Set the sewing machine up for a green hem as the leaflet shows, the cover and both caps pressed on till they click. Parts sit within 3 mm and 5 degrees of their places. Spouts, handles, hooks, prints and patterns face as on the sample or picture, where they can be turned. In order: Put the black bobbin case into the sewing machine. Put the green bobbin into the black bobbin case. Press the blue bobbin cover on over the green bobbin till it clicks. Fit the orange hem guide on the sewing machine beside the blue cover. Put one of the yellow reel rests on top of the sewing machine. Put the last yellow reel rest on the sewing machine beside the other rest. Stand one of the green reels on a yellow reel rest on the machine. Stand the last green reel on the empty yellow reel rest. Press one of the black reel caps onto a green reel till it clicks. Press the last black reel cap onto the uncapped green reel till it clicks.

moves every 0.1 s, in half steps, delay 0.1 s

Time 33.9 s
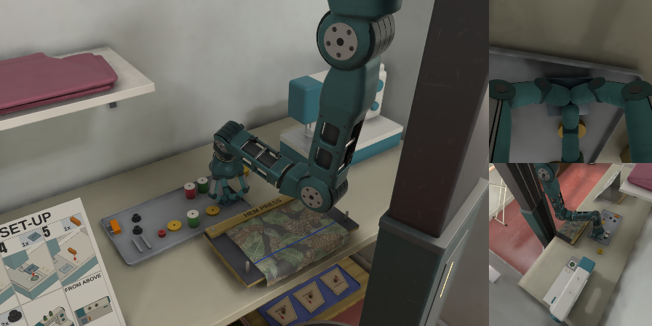C533 R487686492502600493528493404005t500491634i507504636m487507636e542638439

R538452518500524497500
R565454529502538496500
R589460538503552497500
R604464544503562497500
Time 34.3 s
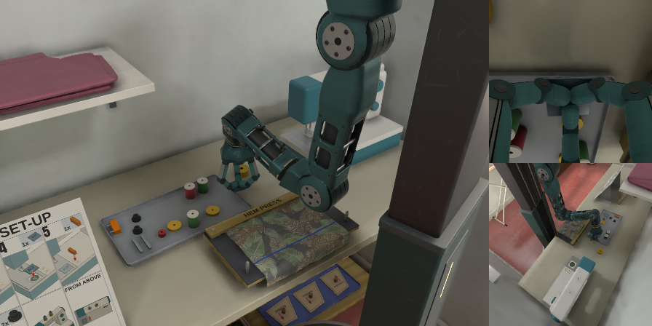C533 R500677498502600494502494400005t500491634i507504636m487507636e543638439

R605466546505570496500
R604470544503572495500
R600472542503574495500
R598472544505574496500
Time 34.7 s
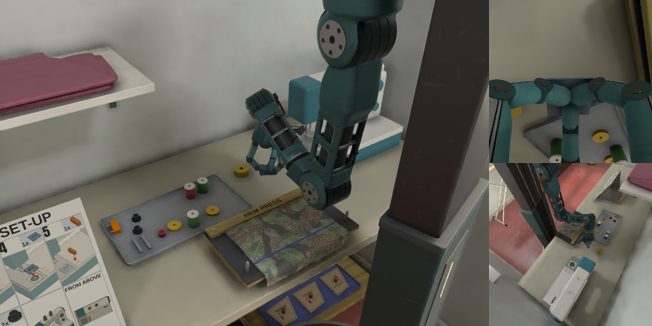C533 R521670507500600495452496412005t500491634i507504636m487507636e543638442

R597474545505574496500
R599478548505572496500
R603484553503572497500
R602490558503568497500
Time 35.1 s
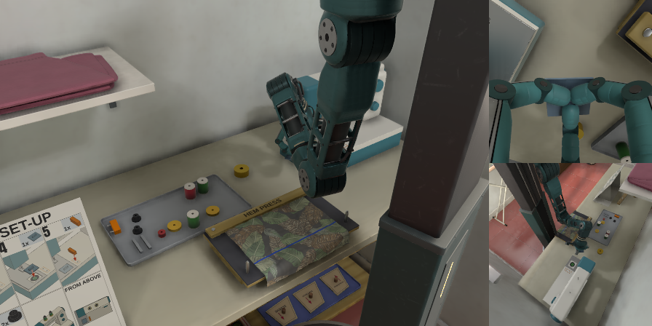C533 R542666517500600498414499449005t500491634i507504636m487507636e543637451

R595498562503562497500
R581504558503550497500
R563508549502536499500
R544510534502524499500
